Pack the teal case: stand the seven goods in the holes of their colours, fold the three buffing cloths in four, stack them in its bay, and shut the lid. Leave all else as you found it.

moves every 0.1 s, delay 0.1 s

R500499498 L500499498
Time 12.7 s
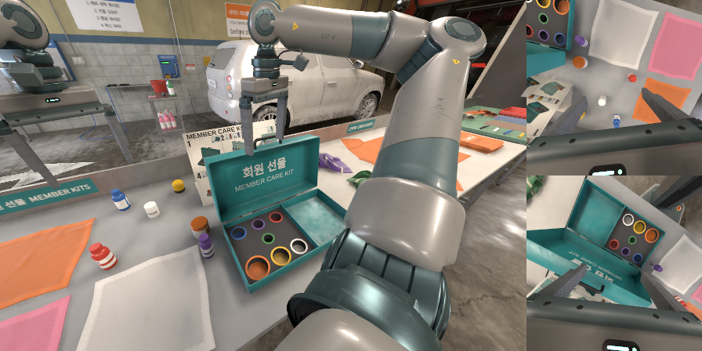C534 R503553369500600500437500422128e585499353 L403556336500600500437500422128e398504252 E450534

E510502
E534506
E567512
E600518
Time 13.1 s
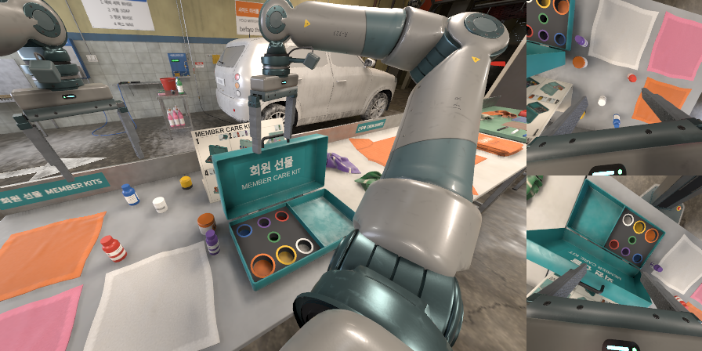C534 R513553369500600500431500427128e594498347 L411556343500600500432500427128e400504260 E454535

E624523
E633525
E625523
E602518
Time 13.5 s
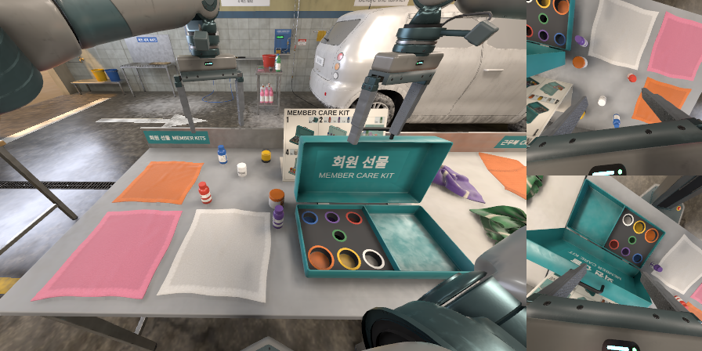C540 R580551347500600500405500470128e640496289 L478554374500600500405500469128e428502307 E483540

E566512
hold
hold
hold
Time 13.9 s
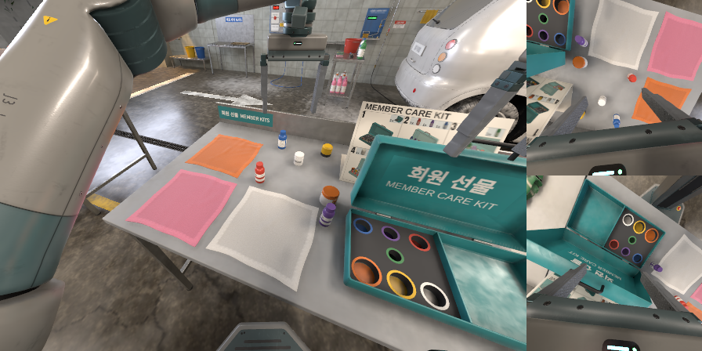C543 R610550321500600500400500498128e652495248 L521553376500600500400500498128e453501326 E499543

hold
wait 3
E487507
E459522
E425540
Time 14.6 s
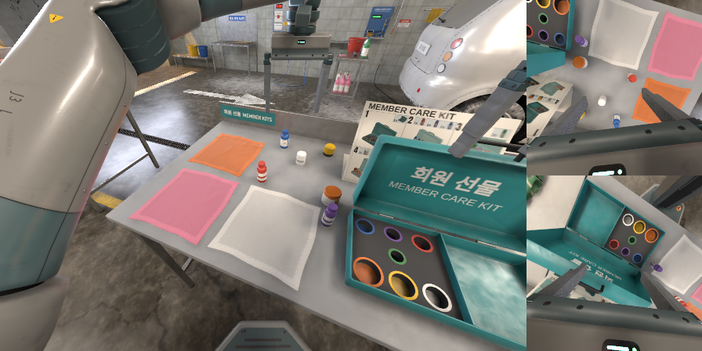C543 R610550321500600500400500498128e652495248 L520552376500600500400500498128e453501326 E499543

E395556
E378565
E380564
E399554
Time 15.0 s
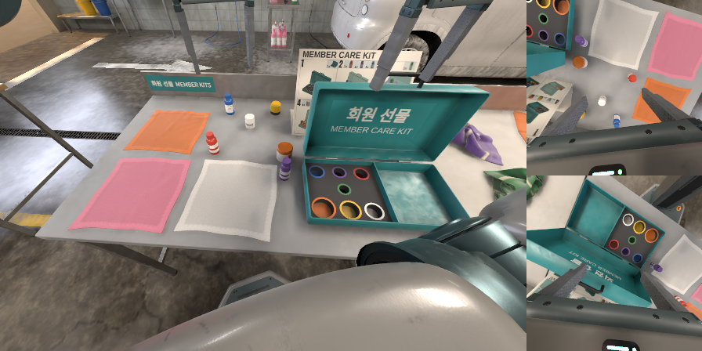C555 R569546357500600500408500462128e635492304 L466549375500600500408500461128e422497304 E478555

E434535
hold
hold
hold
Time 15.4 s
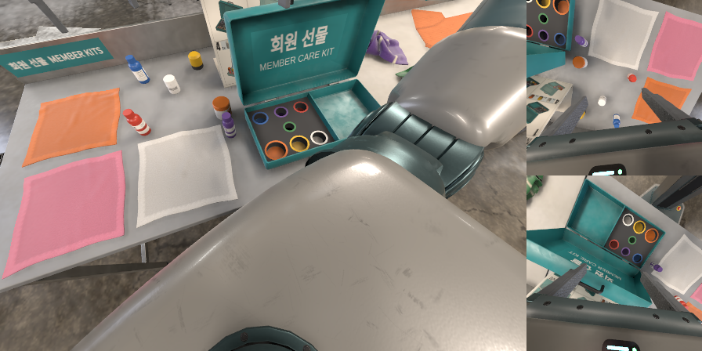C565 R523543375500600500426500432128e602489348 L420546357500600500427500432128e402494275 E458565

hold
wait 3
L499499497 B500500499
L496499495 B500499497
L493499493500499500500 B500498495
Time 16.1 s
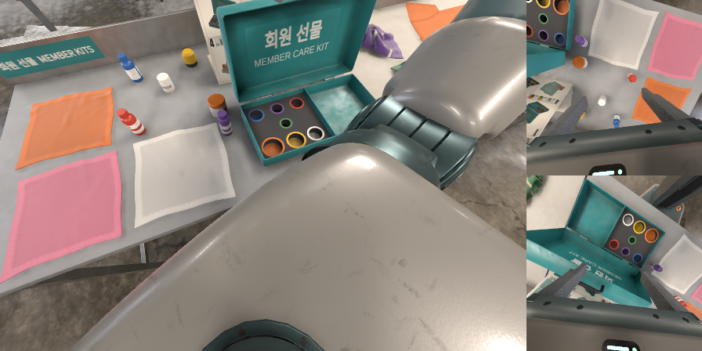C566 R521543376500600500427500431128e601488350 L418546356500600500428500431128e402494273 E457566

L490499491500498500500 B500497493
L487499488500497500500 B499496490
L483499485500497500500 B499495488
L480499483500496500500 B499495486
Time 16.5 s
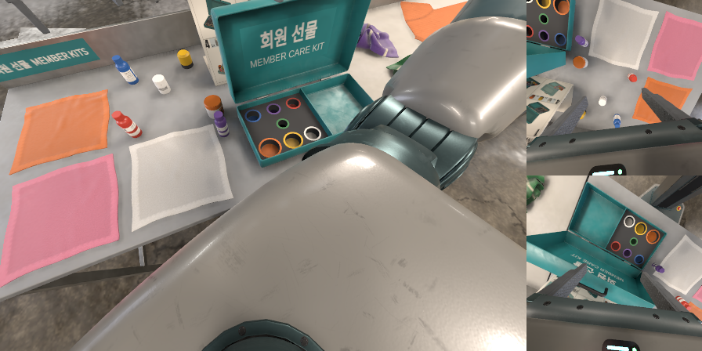C566 R521543376500600500427500431128e601489350 L415546354500600500429500430128e399494271 E457566

L477499480500496500500 B499495485
L474499478500496500500e480498481 B499494483
L472499475500495500500e479497478 B499493481
L471499474500495500500 B499492479
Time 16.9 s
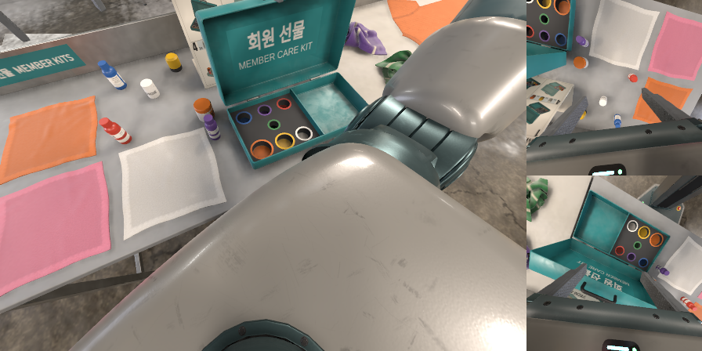C566 R521543376500600500427500431128e601489350 L408546348500600500432500427128e392493265 E457566

L470499472500494500500 B499492478
L468499470500494500500 B499491477
L467499467500494500500 B499491477
L466499466500494500500e477500469 B499491476
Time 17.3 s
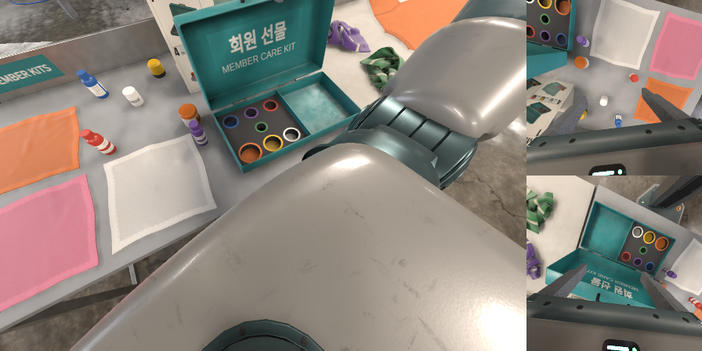C566 R521543376500600500427500431128e602489349 L396546338500600500437500422128e383493255 E457566

L467499465500494500500e478499468 B498491476
L467499464500494500500e479500467 B498491476
L469499463500494500500e480501467 B499491476
L469499463500494500500 B499492476
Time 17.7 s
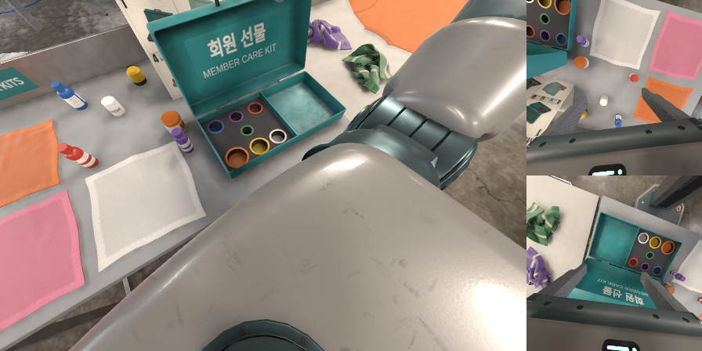C566 R521543376500600500427500431128e602489349 L386546327500600500443500418128e375492243 E457566

L470500464500494500500 B499492476
L471499465500494500500 B499492477
L474499465500494500500 B499492478
L476499467499494500500 B498492480
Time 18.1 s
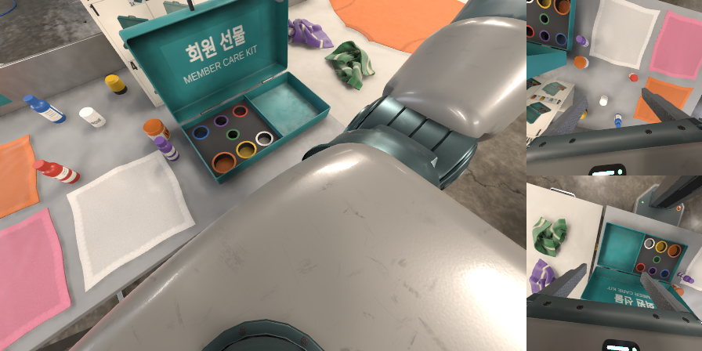C566 R521543376500600500427500431128e602489349 L376545316500600501449500414128e369493231 E457566

L477499469499495500500e490502474 B499493481
L480499471499495500500e492501476 B499493483
L481499473500496500500 B499494485
L484500476500496500500 B499495487
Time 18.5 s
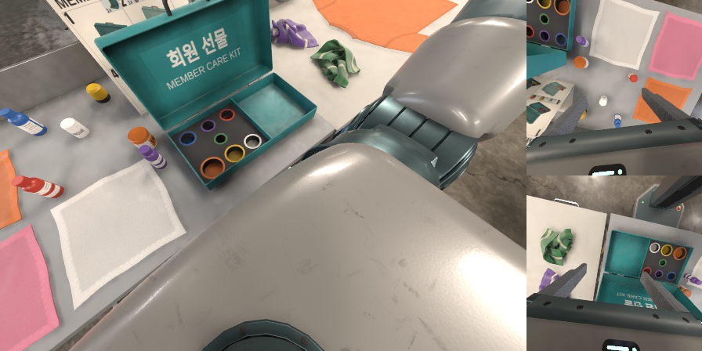C566 R521543376500600500427500431128e601489350 L369545307500600500453500412128e366493223 E457566

L487499479500497500500 B500496488
L489500482500497500500 B500497490
R500499499 L491500486 B500498493
L494499489 B499498496
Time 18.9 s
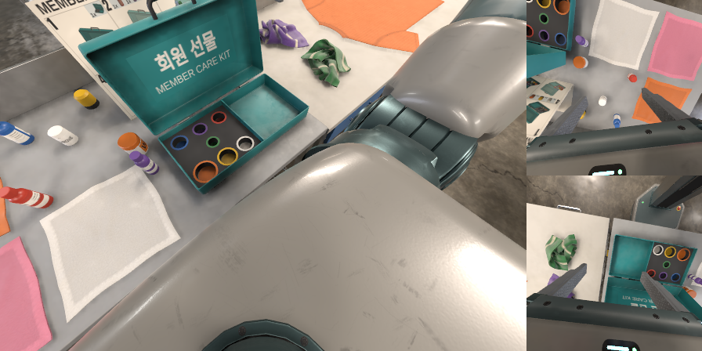C566 R521543376500600500427500431128e601489350 L365546300500600500457500410128e364494217 E457566

B500499498
hold
hold
hold
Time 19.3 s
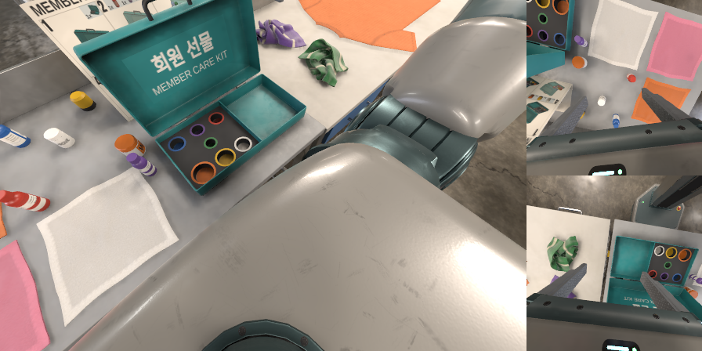C566 R521543376500600500427500431128e601489350 L363545298500600500458500409128e363495214 E457566

L500500498
hold
hold
hold
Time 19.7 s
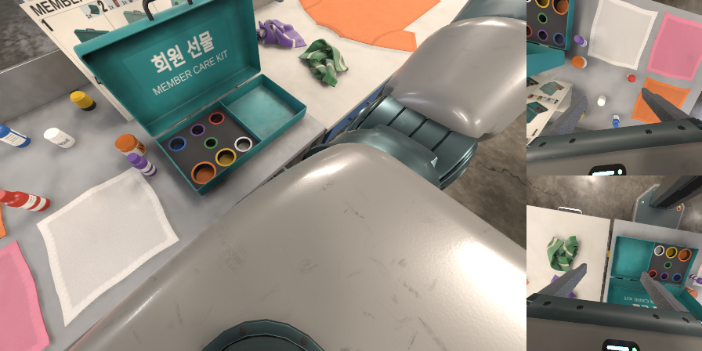C566 R521543376500600500427500431128e601489350 L363546298500600500458500409128e364495214 E457566

hold
E510494
E535480
E568460
E598443
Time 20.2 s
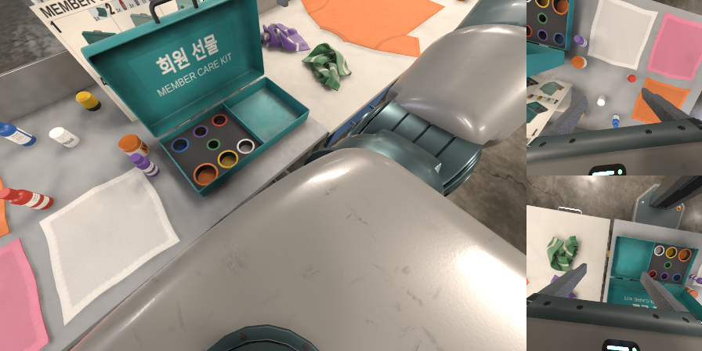C564 R527543375500600500425500434128e606489346 L366546303500600500454500411128e363495219 E459564

E612434
E606438
E580453
hold
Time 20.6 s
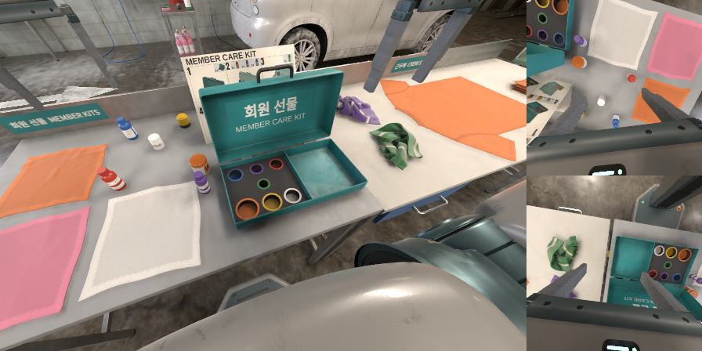C550 R582547349500600500404500471128e642493289 L406550349500600500422500438128e369499274 E484550

hold
hold
hold
hold
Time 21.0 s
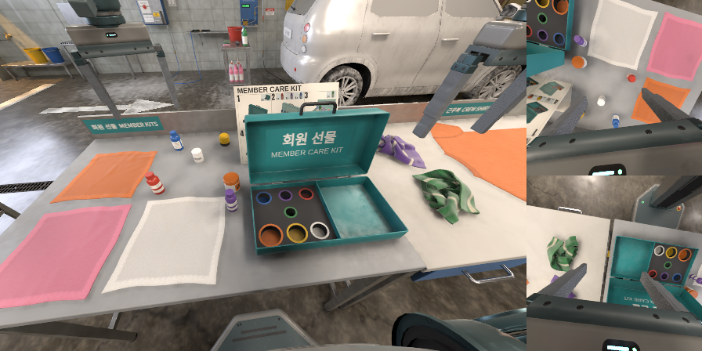C545 R600549333500600500401500487128e649495265 L426552362500600500413500451128e377501294 E493545

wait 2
L497502504501503500460
L495505509502506500460
L491509518503510500464
L488513525505513500500
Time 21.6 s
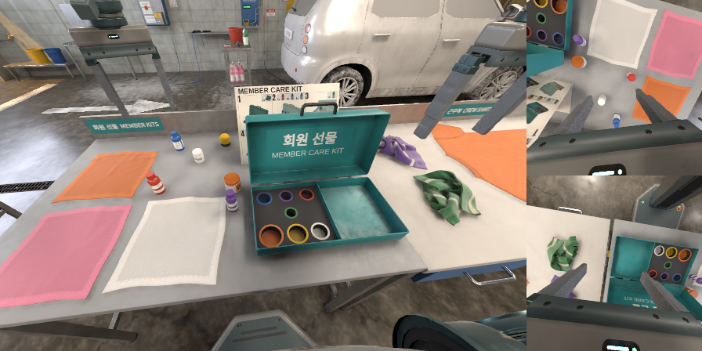C544 R600549333500600500401500487128e649495265 L426552363500600501411500454088e377502295 E493545

L485516531506517500500
L484518535507519500500
L483520537507520500500e500518511
L483520538507521500500e501518511
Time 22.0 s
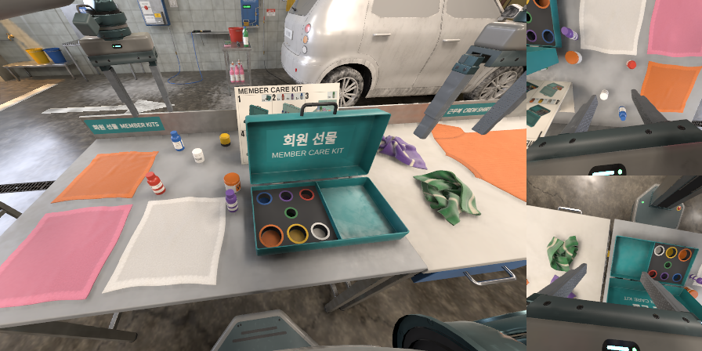C544 R600549333500600500401500487128e649495265 L421557373501600506405503470080e377507297 E493545

L483519538508521500500e502518512
L483520538508521500500e502520513
L483519538508520500500e503520513
L484519538508520500500
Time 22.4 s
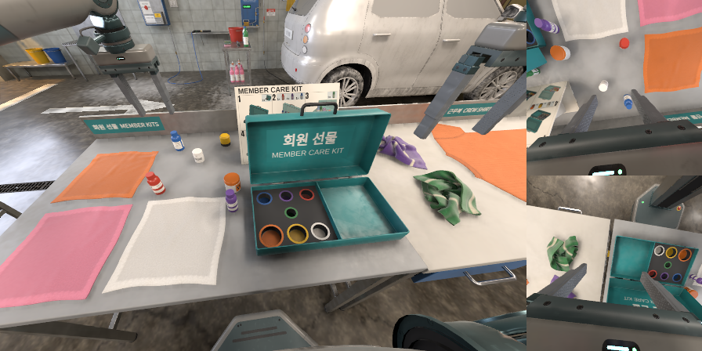C544 R600549333500600500401500487128e649495265 L416564386503599513400504494080e377513301 E493545

L484519538508521500500
L484519538508521500500
L484520538508521500500
L485519537508520500500
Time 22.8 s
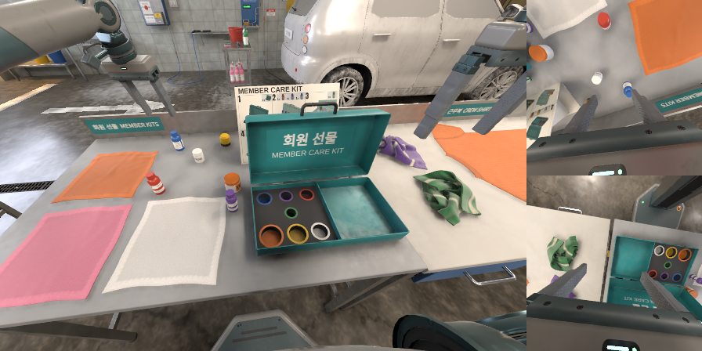C544 R600549333500600500401500487128e649495265 L410572400508597521402504521080e379522307 E493545

L485518534507518501500
L486515530506516501500
L490512523505513501500
L493508516504509500500
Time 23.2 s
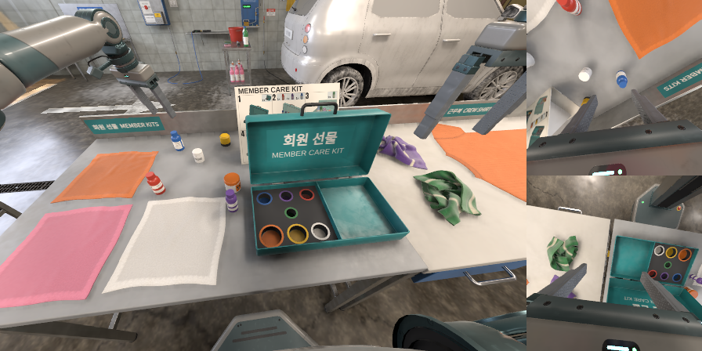C544 R600549333500600500401500487128e650495265 L406577410512596525408502539080e382527311 E493545

L496504509503505500500
hold
L498500500501501500500
hold
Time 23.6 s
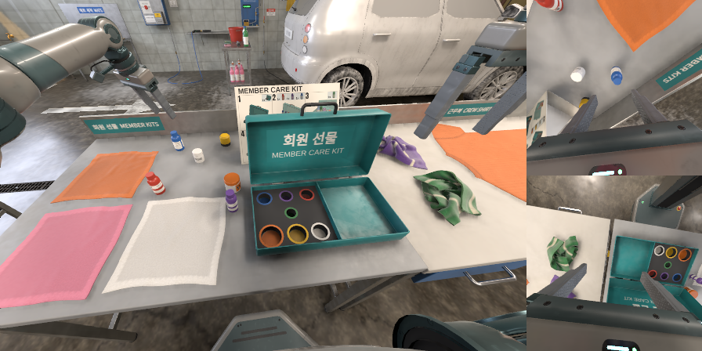C544 R600549333500600500401500487128e650495265 L404580415515595527411500546080e384529313 E493545

L499499498
hold
L500503499e503500502
L500510501e504503504
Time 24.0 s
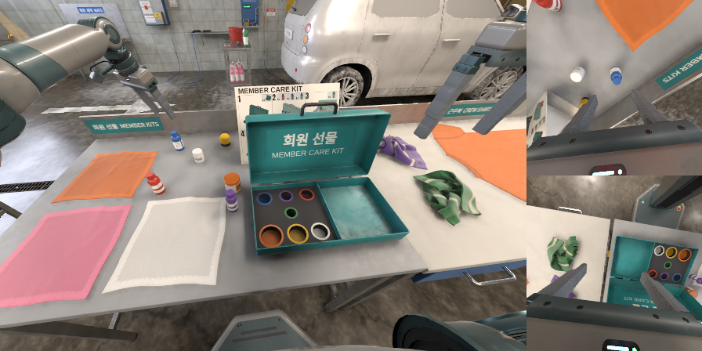C544 R600549333500600500401500487128e650495265 L404580415515595527412500547080e384529313 E493545

L499521504
L499533507
L498542508
L498545508
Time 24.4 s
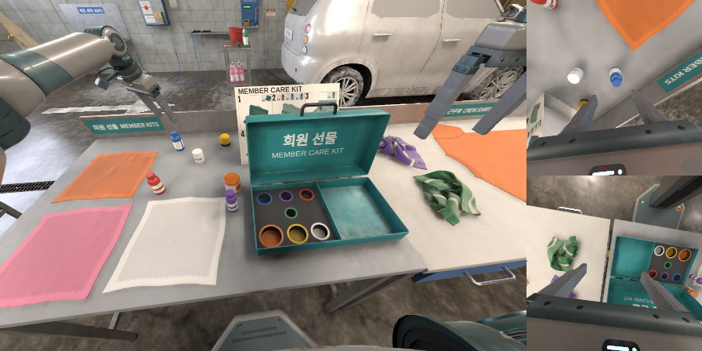C544 R600549333500600500401500487128e649495265 L404585416515595527412500547080e384532314 E493545

L498544505
L499540503
L500538501e502519503
L500536500
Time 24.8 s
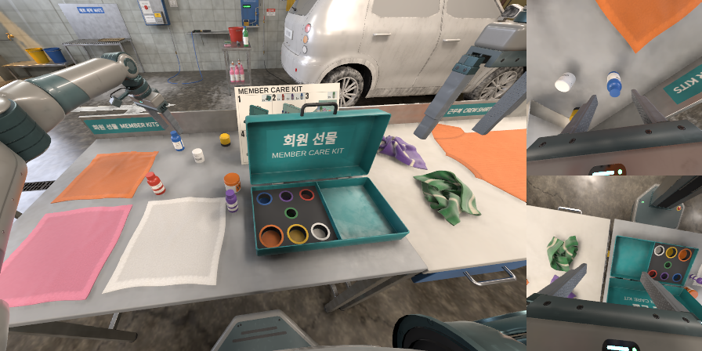C545 R600549333500600500401500487128e650495265 L403600419515595527412500547080e385540315 E493545

L500532499
L500527498
L499519498
hold
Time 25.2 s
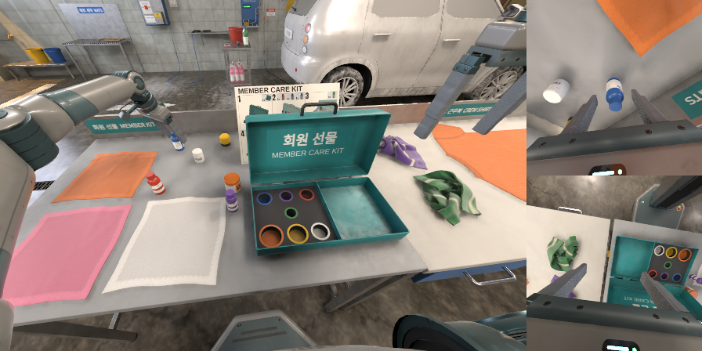C544 R600549333500600500401500487128e650495265 L403612419515595527412500547080e384545316 E493545

hold
hold
L500499499
hold
L500499499500500500496
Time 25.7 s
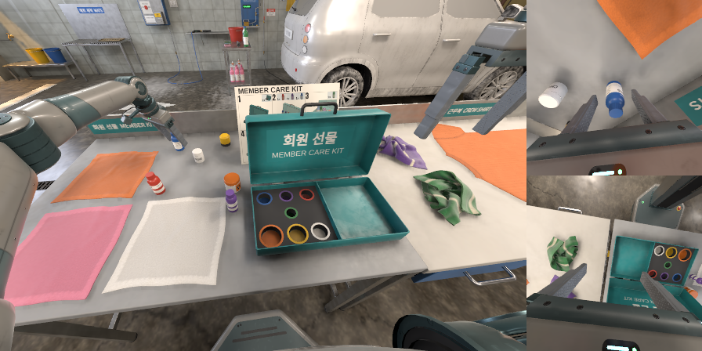C544 R600549333500600500401500487128e649495265 L403614419515595527412500547080e384547316 E493545

hold
L500499498500500500496
hold
L499499499500500500496
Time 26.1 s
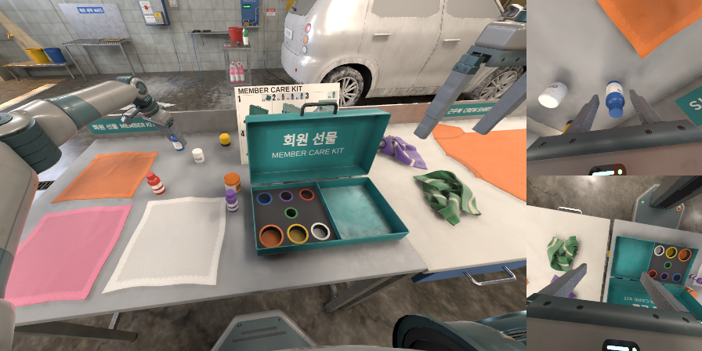C544 R600549333500600500401500487128e650495265 L403614419515595527412500547072e384547316 E493545

L499499499
L500499499500500500496
hold
L500499498500500500496
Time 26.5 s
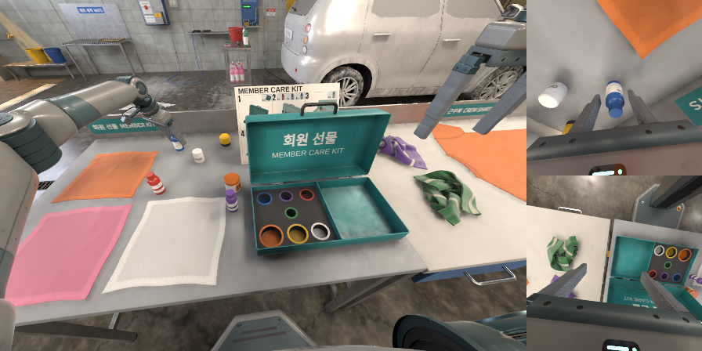C544 R600549333500600500401500487128e650495265 L403614419515595527412500547064e384547316 E493545

hold
L499499499500500500496
hold
L500499499500500500496
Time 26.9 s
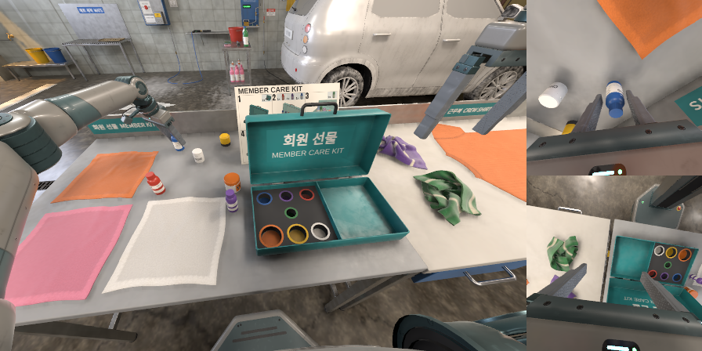C544 R600549333500600500401500487128e650495265 L403614419515595527412500547056e384547316 E493545

hold
L500499498501500500496
hold
L499499498500500500496
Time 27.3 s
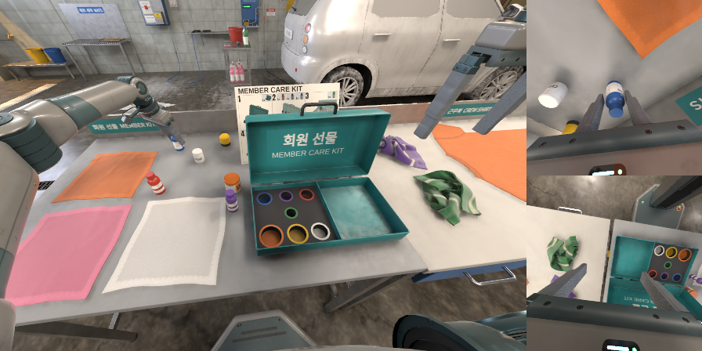C544 R600549333500600500401500487128e649495265 L403614419515595527412500547048e384547316 E493545

hold
L500499499500500500496
L500499499
L500499499500500500496
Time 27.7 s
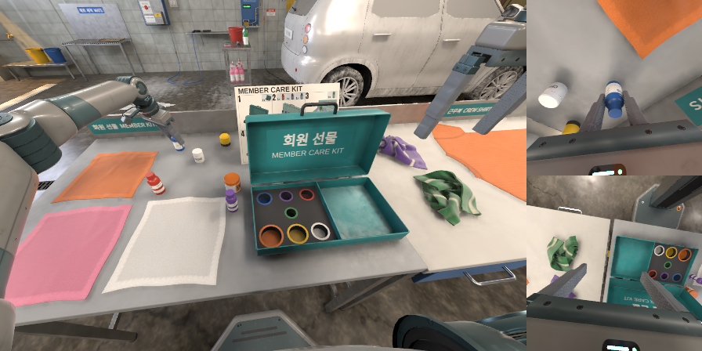C544 R600549333500600500401500487128e649495265 L403614419514595527412500547040e384547316 E493545

hold
L499499499500500500496
hold
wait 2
L500499498
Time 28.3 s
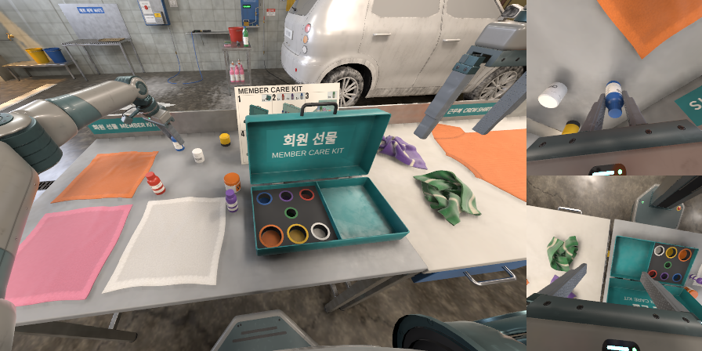C544 R600549333500600500401500487128e650495265 L403614419514595527412500547038e384547316 E493545

L499498497
hold
hold
hold
hold
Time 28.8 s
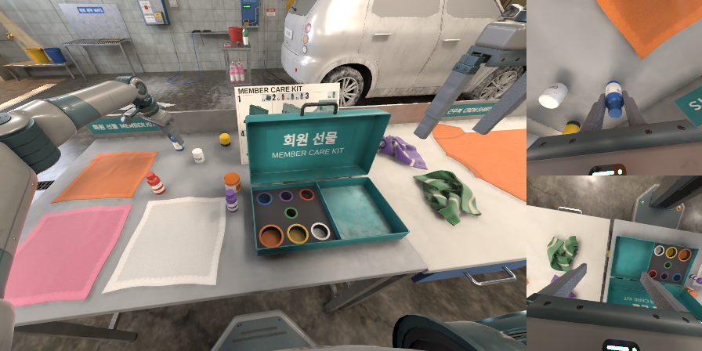C544 R600549333500600500401500487128e650495265 L403614419514595527412500547038e384547315 E493545

L500489499
L500479498
L500463498
L501452496e505475500
L505444490500499500500
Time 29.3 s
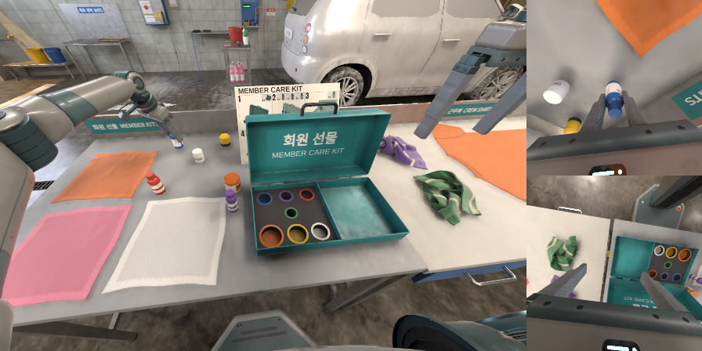C545 R600549333500600500401500487128e650495265 L403609419514595527412500547038e384544315 E493545

L510445480
L518457465500498500500
L525472452500497499500e468478472
L530485444500496499500
